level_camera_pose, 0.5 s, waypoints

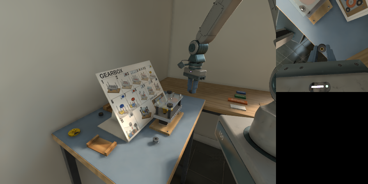R 294 258 664, 0 100 0, -37 0 93, 24. Base. Camera 1231, -1 37 93, 100 1 0
R573565416500600500463500593024 B500500500

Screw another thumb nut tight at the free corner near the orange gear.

R560555403499600500404499528000
